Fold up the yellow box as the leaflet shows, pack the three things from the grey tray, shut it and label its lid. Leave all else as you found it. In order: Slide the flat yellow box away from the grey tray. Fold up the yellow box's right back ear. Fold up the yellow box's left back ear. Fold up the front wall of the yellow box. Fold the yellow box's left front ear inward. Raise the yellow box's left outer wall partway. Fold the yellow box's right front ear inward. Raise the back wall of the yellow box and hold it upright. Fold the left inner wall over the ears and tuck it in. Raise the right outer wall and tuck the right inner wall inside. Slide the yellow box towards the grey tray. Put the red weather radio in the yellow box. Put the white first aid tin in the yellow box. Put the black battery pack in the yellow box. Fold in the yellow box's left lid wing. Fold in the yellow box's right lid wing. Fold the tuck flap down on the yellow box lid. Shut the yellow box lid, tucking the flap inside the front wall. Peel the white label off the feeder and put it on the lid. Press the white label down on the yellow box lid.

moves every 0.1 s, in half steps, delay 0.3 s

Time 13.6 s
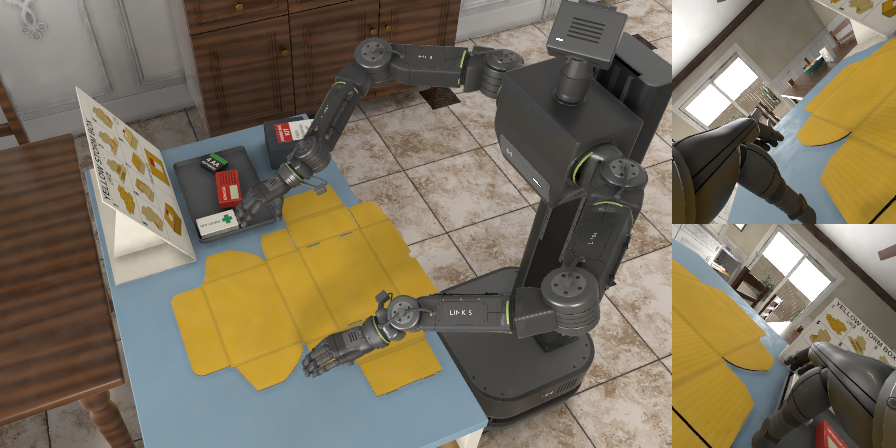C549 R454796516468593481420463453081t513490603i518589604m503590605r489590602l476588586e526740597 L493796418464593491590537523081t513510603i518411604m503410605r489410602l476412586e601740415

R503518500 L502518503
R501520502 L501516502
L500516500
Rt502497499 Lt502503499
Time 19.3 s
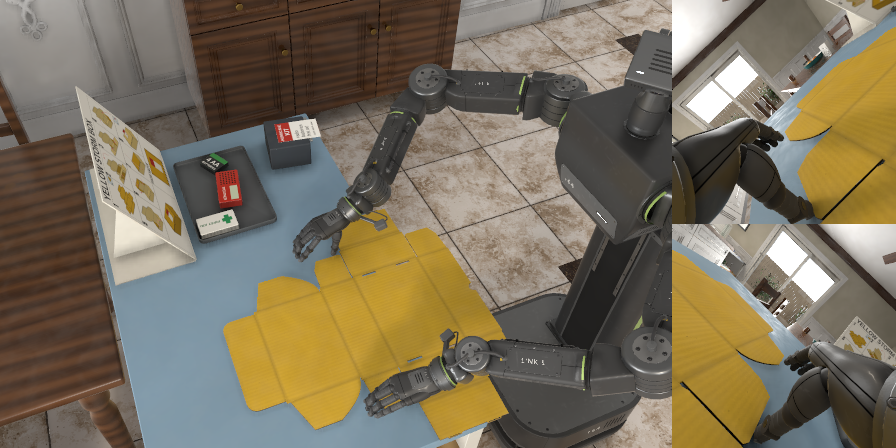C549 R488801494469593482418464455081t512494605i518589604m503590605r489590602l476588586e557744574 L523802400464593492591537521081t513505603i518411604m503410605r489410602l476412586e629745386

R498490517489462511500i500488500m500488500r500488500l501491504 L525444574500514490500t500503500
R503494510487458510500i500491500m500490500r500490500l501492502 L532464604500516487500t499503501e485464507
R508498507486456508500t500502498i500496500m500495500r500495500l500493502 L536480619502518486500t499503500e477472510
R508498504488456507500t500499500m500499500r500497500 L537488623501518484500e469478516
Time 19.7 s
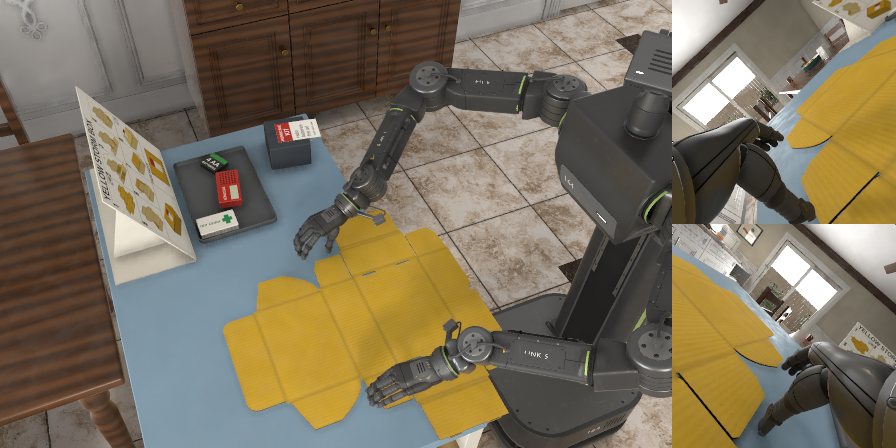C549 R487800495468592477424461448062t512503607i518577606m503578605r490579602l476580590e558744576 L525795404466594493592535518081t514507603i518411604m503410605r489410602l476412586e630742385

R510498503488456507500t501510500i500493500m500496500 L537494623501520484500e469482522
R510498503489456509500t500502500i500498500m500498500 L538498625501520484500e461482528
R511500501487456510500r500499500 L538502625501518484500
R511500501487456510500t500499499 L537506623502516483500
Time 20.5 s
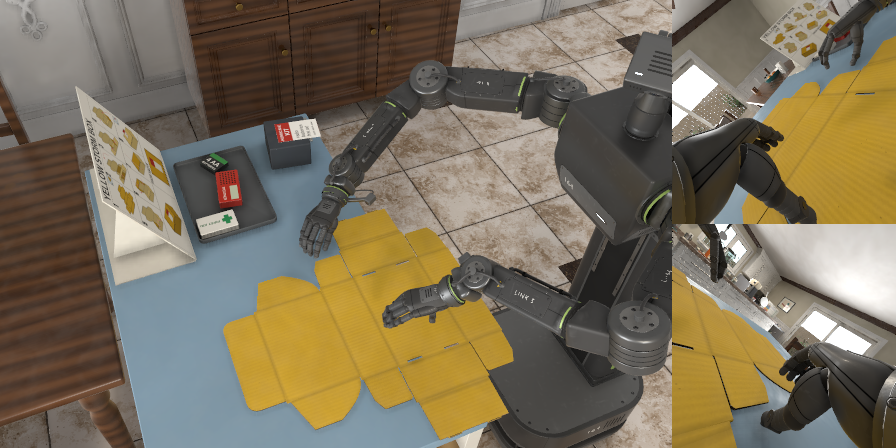C549 R489800496478583449463445425048t513508605i518569606m503570605r490570602l476572592e559744578 L536792444481598499598519499081t513511603i518411604m503410605r489410602l476412586e621734391

L521548550500504500500
L513534520501502512500
L511522504502502519500
L509518498504500522500
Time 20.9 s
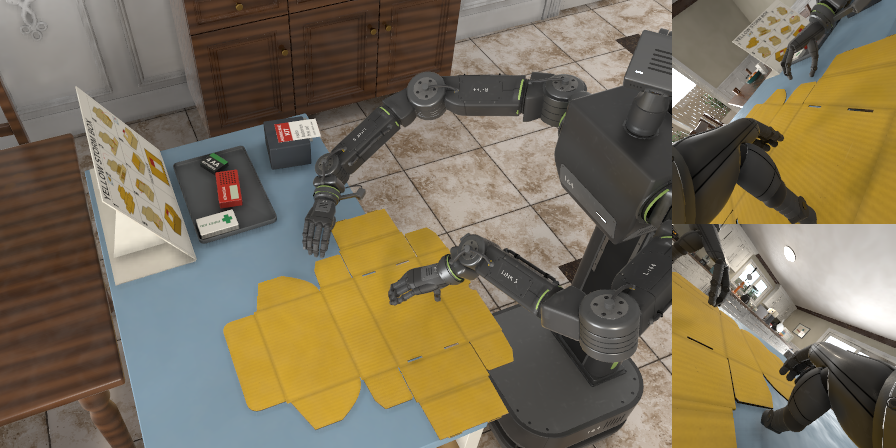C549 R491800496489579440486439422048t513509604i518570606m503570605r490570602l476572592e557748570 L542801462489599500599511493081t513511603i518411604m503410605r489410602l476412586e611738400

R503498498500500500500 L509520498504500522500
R505498494 L506518498502500519500
R513500480
R520498467
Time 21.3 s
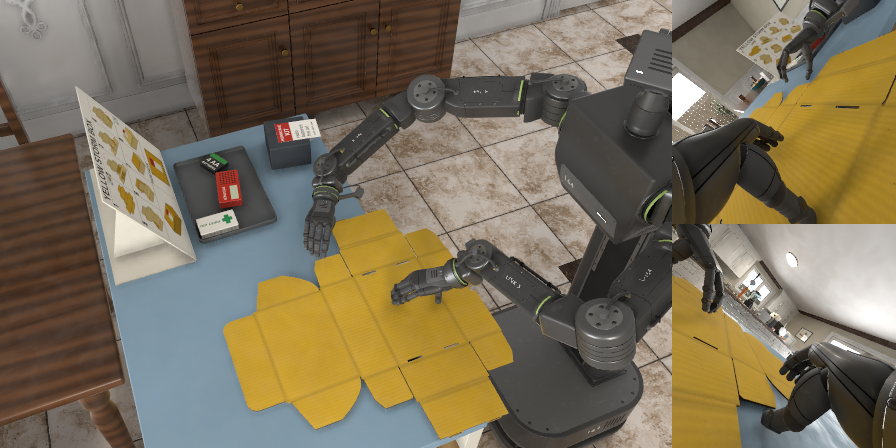C549 R491800496489579440486439422048t513509604i518570606m503570605r490570602l476572592e557748569 L543804463479598502597521492081t513511603i518411604m503410605r489410602l476412586e612743399

R524500459
R520500464 L500508497500500497500
R514500476 L499508498500500490500e491486507
R507498489 L496508498498500481500
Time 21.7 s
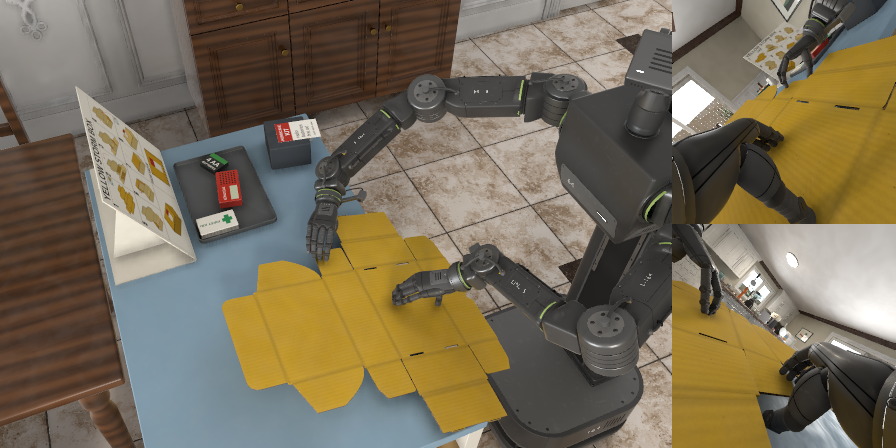C549 R493800492490579440486439422048t513509604i518570606m503570605r490570602l476572592e557748569 L543805463473596502596527492081t512511603i518411604m503410605r489410602l476412586e614746398

R504494495 L494510499499500476500t501500500
R502490496 L494510499498500471500
R504484492t500501501 L496512498497500470500t501499500
R504482492 L496512498497500470500m501501501
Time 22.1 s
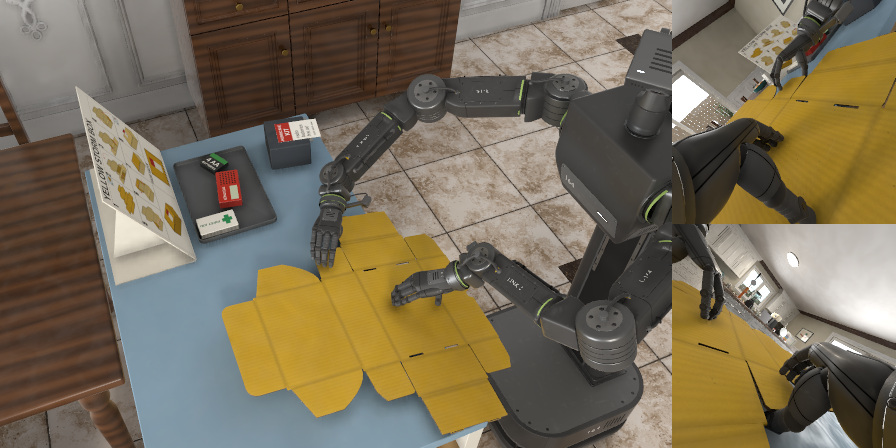C549 R495800489489579440486439422049t512508604i518570606m503570605r490570602l476572592e556748569 L543805463480598501598520492081t512511603i518411604m503410605r489410602l476412586e613744398

R502486493 L496510498497500470500t501498500m502501501
R503488490t501502500 L497508500499500473500t501497500
R505482481504500499500 L498510501t501498501
R508476471507500499500t501502500 Lt500500501
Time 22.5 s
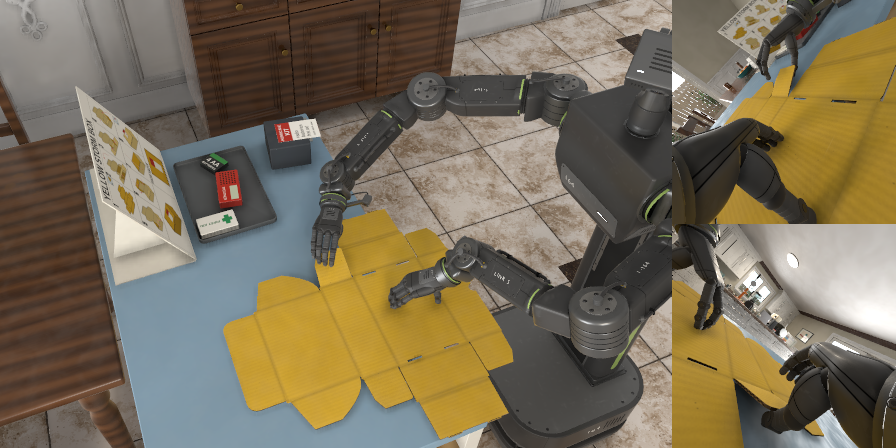C549 R496798488490579439487439422049t512508605i518570606m503570605r490570602l476572592e556747569 L542805463497600500600503492081t513511603i518411604m503410605r489410602l476412586e609739402

R511470466509500498500 Lt499501501m501501503
R515468453510500497500 Lt499501500m502501503
R523466432515500496500t502502500
R529478410520500497500 Lt500501500m502500502
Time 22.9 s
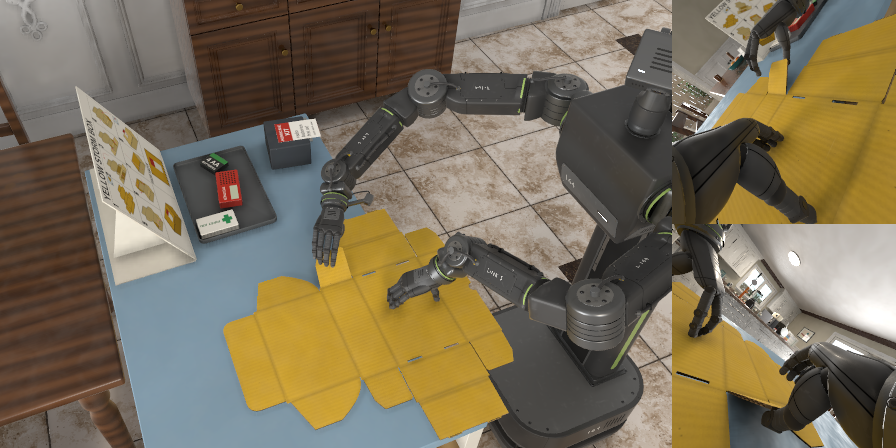C549 R496795485490580441486441421049t512508605i518570606m503570605r490570602l476572592e556744569 L542805463504600499600496492081t513509604i518411604m503411604r489410602l476412586e607737404

R535500395522500496500
R533524402522500496500t502502499 Lm503500502
R526542422520500497500
R517546447516500498500 Lm503499502
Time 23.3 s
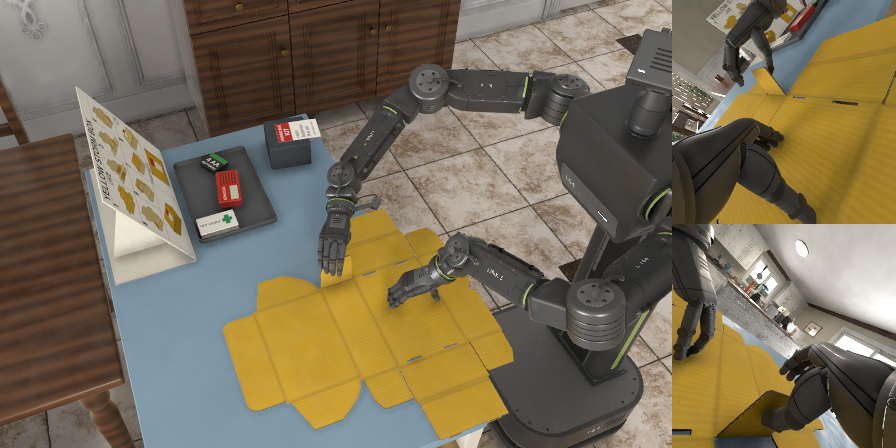C549 R501790473491586449485448416048t512509605i518570606m503570605r490570602l476572592e555737564 L542805463504600499600496492081t513510603i518411604m503411605r489410602l476412586e607737404

R510546467
R505536484t500501500
R502522493
Rt500500501
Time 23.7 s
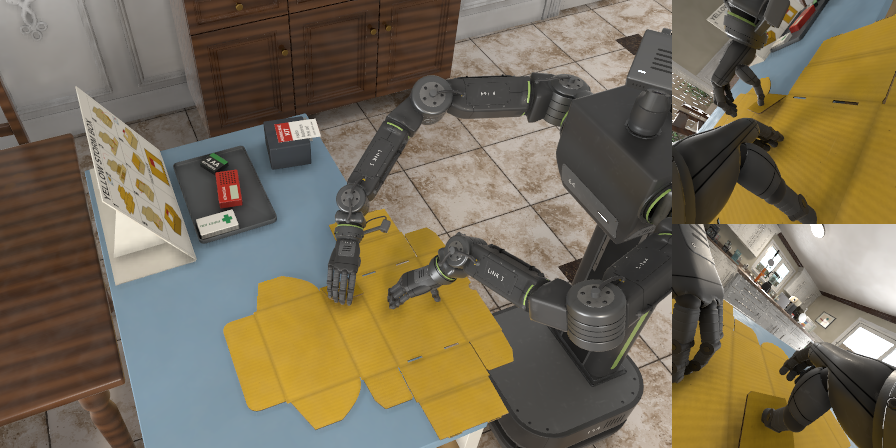C549 R505797461493591459485459410047t514510604i518570606m503570605r490570602l476572592e553735550 L542804463503600499600497492081t513511603i518411604m503411605r489410602l476412586e607737404

Rt500499501
R499508498500500500500t500498501
R499508498
Rt500497501
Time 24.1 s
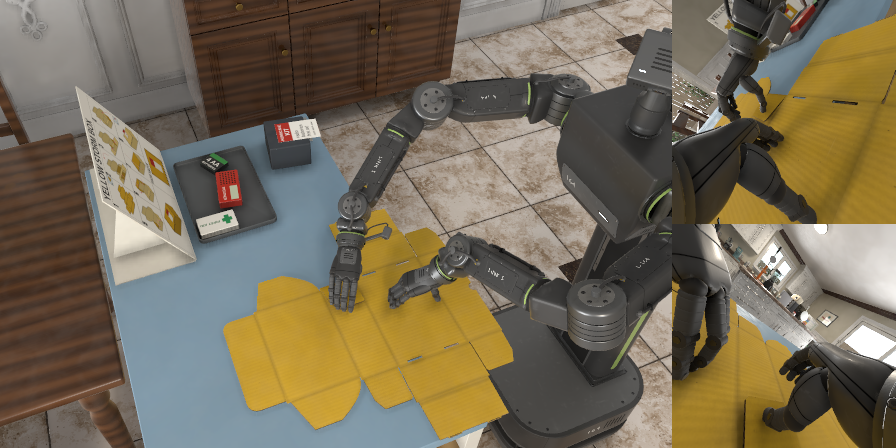C549 R506800459493591460485459410046t513511604i518570606m503570605r490570602l476572592e553737547 L542804463503600499600497493081t513511603i518411604m503410605r489410602l476412586e607737404

hold
hold
R492474519496500501500t500491500i500505500m500504500r500504500l501502500 L501480484502508503500t500491501i500505501m501505500r500505500l500503502
R485440539494502502500t500484499i500510500m500510500r500510500l501507498 L499448466504516515500t500485501i500510501m500511500r500511500l500508504e537470459
R482406559491506502500t500477497i500515500m500515500r500512500l500511496e505436565 L497426437507522525500t500485501i500513501m500512500r500512500l500509504e564464435
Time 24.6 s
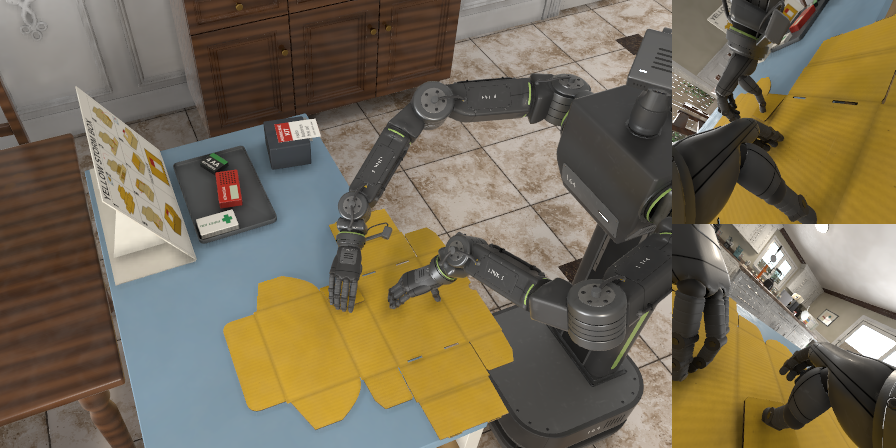C549 R506799459493592461484460410046t513511605i518570606m503570605r490570602l476572592e553736547 L542804463503600499600497493081t513511603i518411604m503410605r489410602l476412586e607737404

R499396567494510502500t500476494i500514499m500516500r500516500l499513494 L504424416508524529500t500488500i500512500m499511500r500512500l501509504e583470421
R531406560496516501500t500490498i500509498 L503440396509526531500t500495500i500509500m500511500r500510500l501507502e591484422
R560432542499522498500t500500501 L501460383510526530500t500496500i500504500m500504500r500505500l500507502
R581466513505528494500l500502499 L497474378509526528500i500503500m500504500r500503500
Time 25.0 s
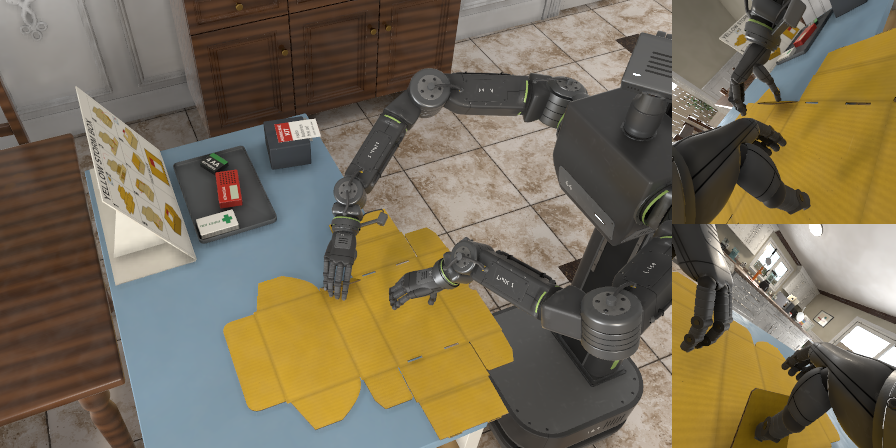C549 R502790465492590458483457411077t513493604i518583606m503582606r489581602l477580590e554731553 L540797457494600502598506484062t513496605i518423606m504421606r490421602l476420590e612733398

R589492491513530490500 L498484380510524525500t500493500i500502500m500500499l500502500
R578510480515526491500 L497490398509520521500t499500500i500501500m500502500
R561514481514520492500 L497492421508516517500r500501500
R545514483512516493500 L493494439505510514500t500503500
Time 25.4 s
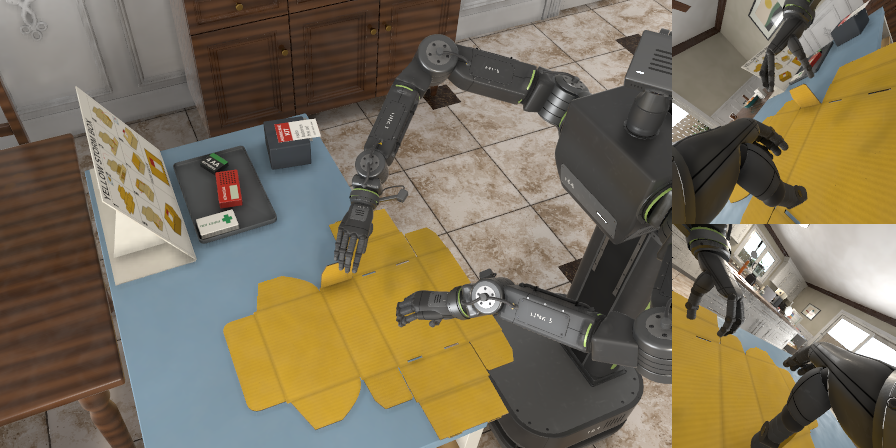C549 R512779472487591460470458414081t513488603i518586605m503590605r489590602l476588586e557719567 L540790438477597509592524470049t513491605i518430606m503428606r490429602l477428592e629731386

R537512486511514494500 L489496450504510515500m500501500e517526489
R541514484511516494500 L488498446504510515500e533588477
R552520475514520492500 L488502429506516518500e543632480
R563530467518526491500e500480434 L485504408509520521500
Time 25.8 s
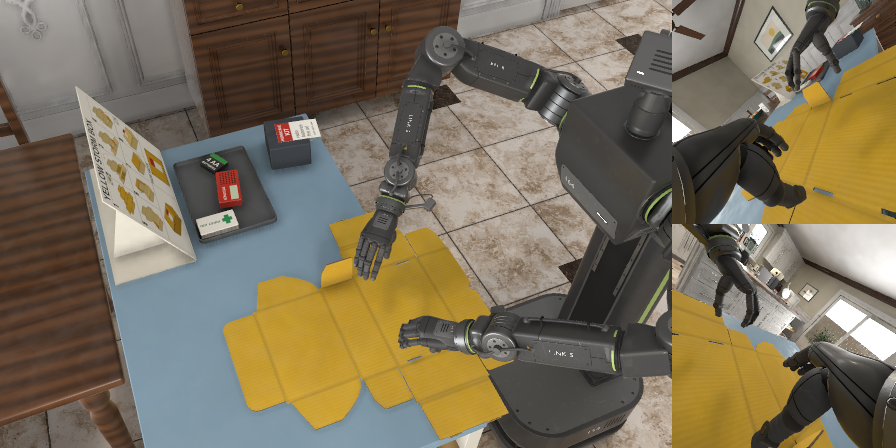C549 R522782469487594469458466416081t513489603i518586605m503590605r489590602l476588586e559712564 L539789424469594516586535462048t512491605i518430606m503430606r490430602l477428592e636726383

R572538462521530488500e495496425 L471512401512526526500
R576552461523530487500e490520425 L457524405516528528500
R573568464520528487500e482554431 L449550431518526529500e432618563
R564584468519524488500e479578437 L453572458517524525500e412604583
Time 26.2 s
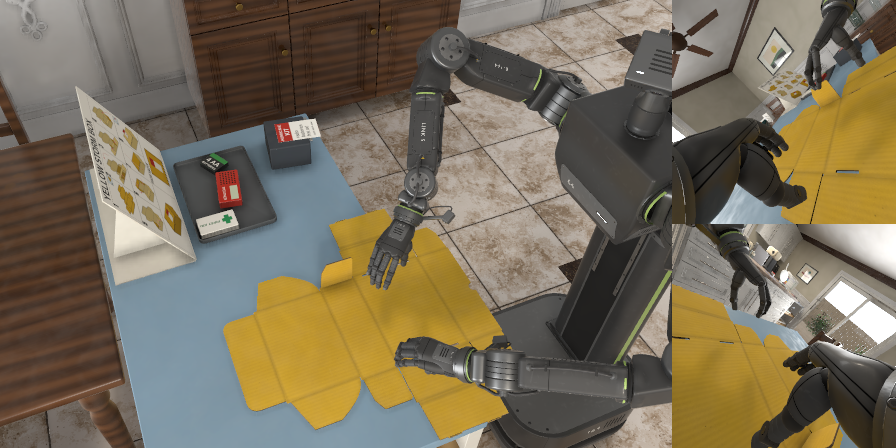C549 R530786464488597478446475420081t513489603i518586605m503590605r489590602l476588586e559707556 L536789412462590522578544456048t513491605i518430606m503430606r490430602l477428592e642743380

R544574481509518495500 L472568486512516516500e428574571
R525550493498508504500 L488542501e456538544
R512528503489502511500
R509520505484500515500
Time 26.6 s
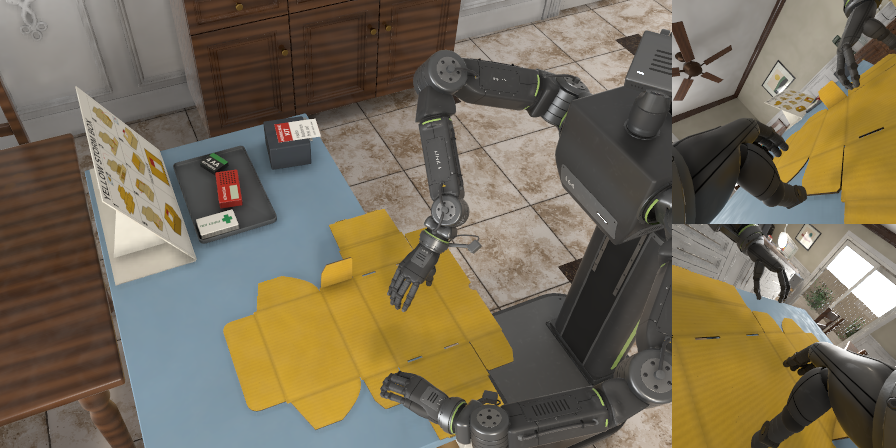C549 R542798459492599492432489428081t513489603i518586605m503590605r490590602l476588586e557714544 L527796399453580537563560450048t513491605i518430606m503430606r490430602l477428592e633762388

R505520506484500515500
R504520505484500515500
R502516503489500511500 L498500517
R502510503492500506500t500501501 L494500532
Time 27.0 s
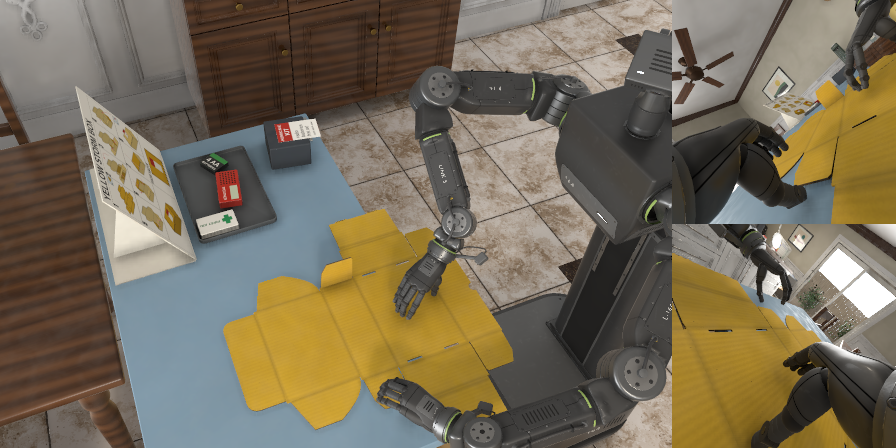C549 R544803458486598487431481430081t513489603i518586605m503590605r490590602l476588586e555724543 L527800400453579540561562450048t513491605i518430606m503430606r490430602l477428592e629767393

L493500543
L493500546
R497508500504500495500 L494500535
R496510498511500489500
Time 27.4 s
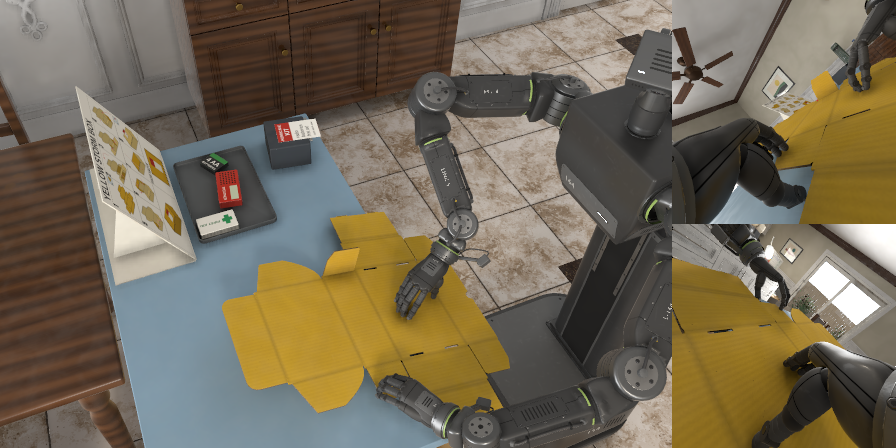C549 R545805458481596481432473432081t512489603i518586605m503590605r490590602l476588586e554729546 L526800403453579539561562450048t513491605i518430606m503430605r490430602l477428592e629767393

R494512499518500484500t501501500m500499500 L499496508
R494512499518500481500 L499492506t500499500
R494512499520500480500t502502501 L498486507
R494514499521498478500t501502501m501499501e506482472 L495482509
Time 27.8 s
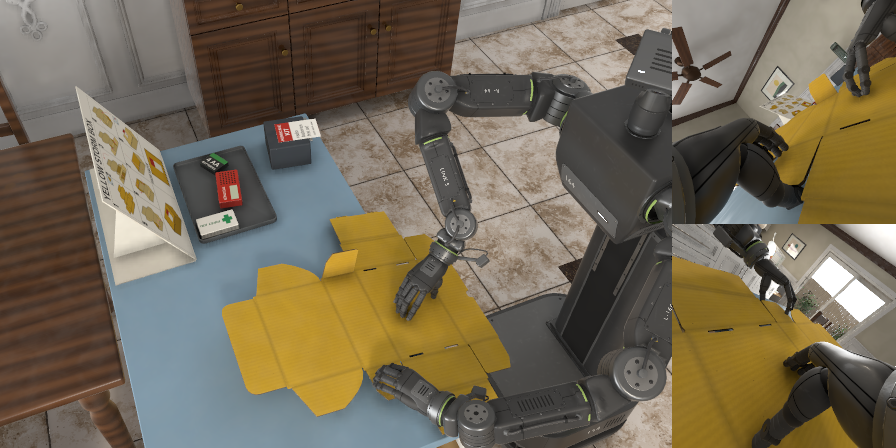C549 R545805458485598485431478431081t512489603i518586605m503590605r490590602l476588586e554728545 L525800408453579539561561450049t512492605i518430606m503430605r490430602l477428592e629768393

R496512498523498477500e507486469 L496484508
R498510497520500477500t502502501e504496476 L498488507t501498500
R499510498513500485500t501502501i500503499m501498502e502502483 L495486514499500498500
R500512500509500488500t500501500e500508490 L490480523496500495500
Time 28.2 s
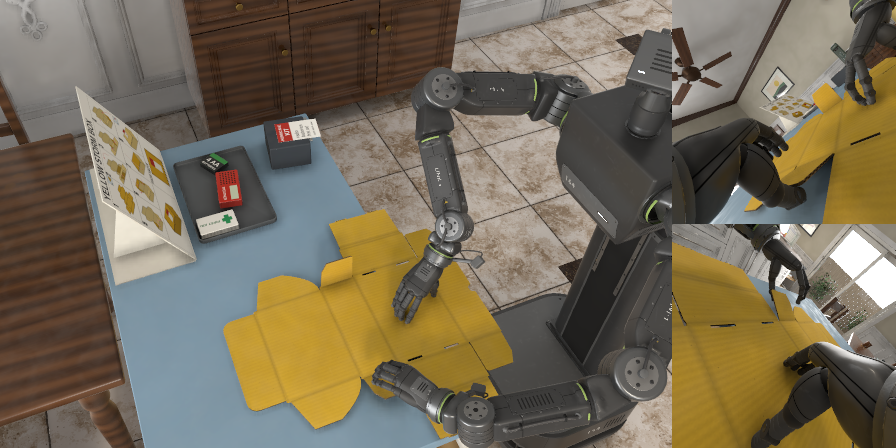C549 R544805458496600497430495429081t513489603i518587605m503590604r490590602l476588586e555722540 L525798409453579539561562450049t512492604i518430606m503430605r490430602l477428592e629768393

Rt499499500i500503499m501498503 L486474531495500494500t502498500
R501516502 L485470537492500493500
L478468557490500490500
L468466580487500487500e464454505
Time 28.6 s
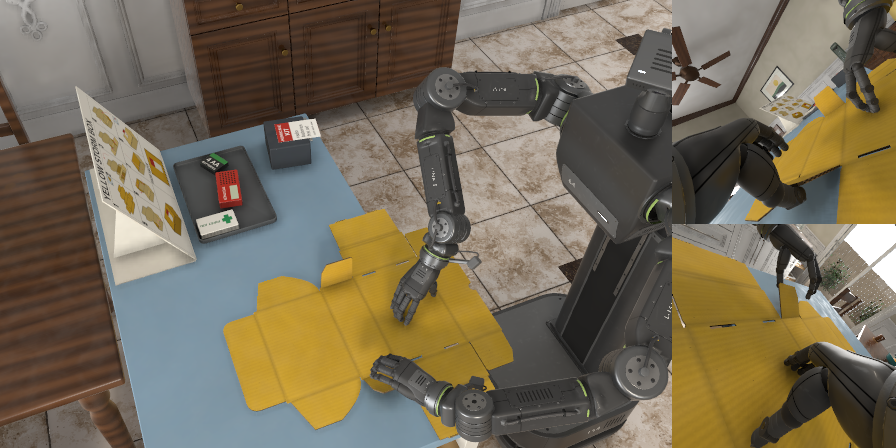C549 R544804457503600503429504429081t514491604i518589604m503590604r490590602l476588586e556721538 L524795411454580539562560449049t512491604i518430606m503430605r490430602l477428592e629767393

Ri500499500m502500503 L460486599488500484500e447456520
L460512602487500483500
L466534587487500483500
L475544565486500485500
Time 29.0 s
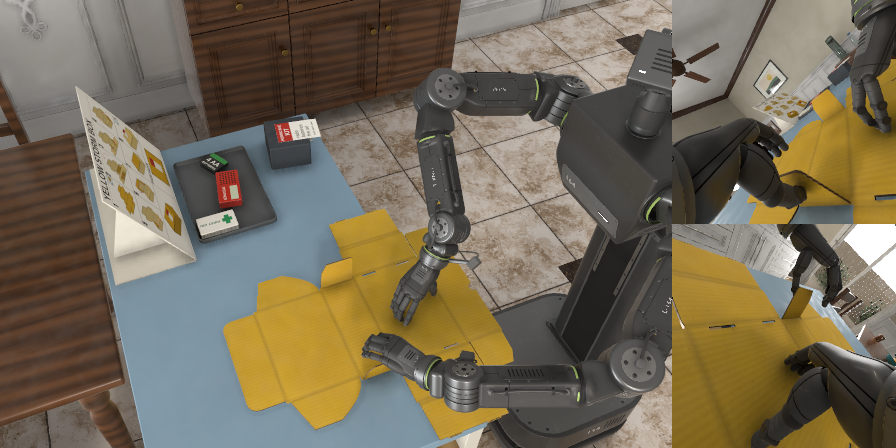C549 R544804457502600503429504429081t513489603i518590604m503589605r490590602l476588586e556721538 L520790421459585534565553446048t513491604i518430606m503430605r490430602l477428592e626761392

L483546541
Rm502501502 L491542525
L494530512499500498500
L498516504t500499500
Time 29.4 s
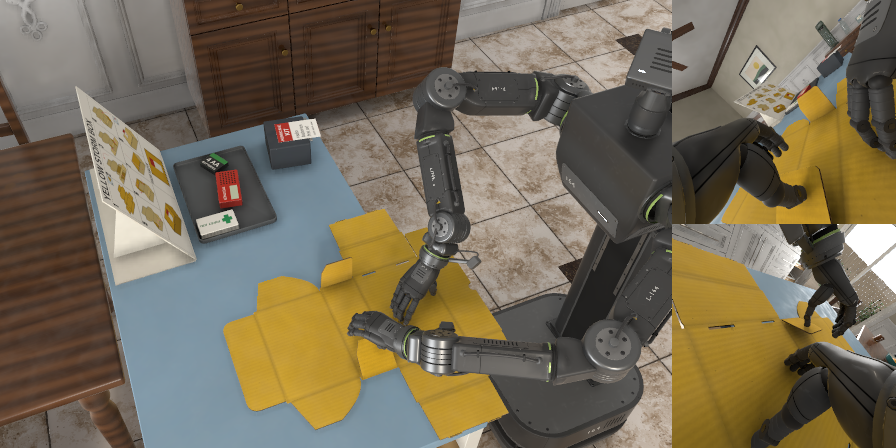C549 R543804457502600503429504429081t513489603i518589604m503589606r490590602l476588586e556721538 L514796435468591527570542442048t513491604i518430606m503430605r490430602l477428592e617757398

Rm501502501
Lt500500501
hold
Rm502502501 Lt500501500
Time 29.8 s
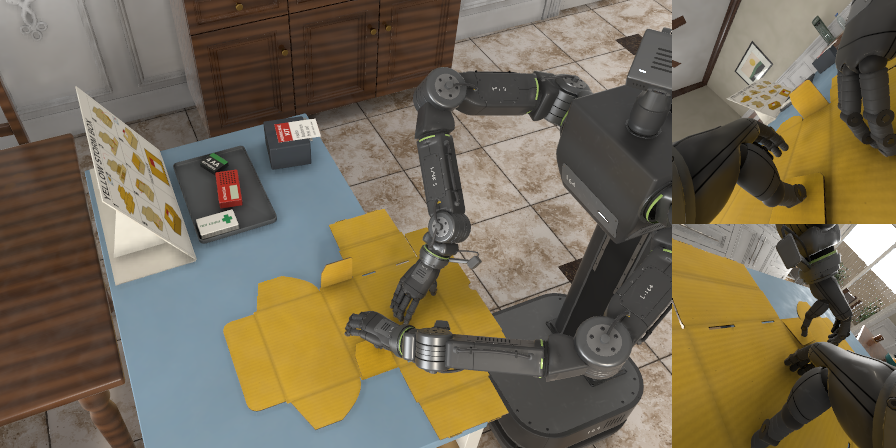C549 R544804457502600503429503429081t513489603i518589604m503589606r490590602l476588586e556721538 L514800437469591526570541442047t513490604i518430606m503430605r490430602l477428592e614758401

Lt500502500
hold
hold
Lt500503500
Rm502502500
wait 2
Rm502502501 Lt499503500
L500500497t499504500
Rm502502502 L505468481502498503500
L513432462504498505500
L528402445505494506500e544450443
